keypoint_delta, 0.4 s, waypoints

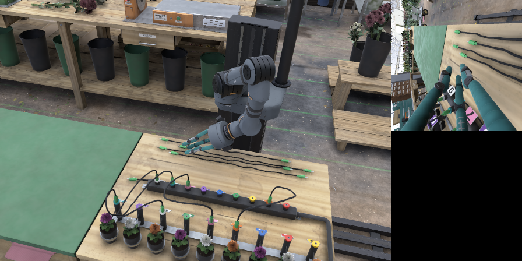R -12 978 1087, -78 59 20, 52 45 73, 26. Base. Camera 1861, 1 63 78, 100 -2 0

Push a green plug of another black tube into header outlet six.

R497535525498497499495494503 B500500500
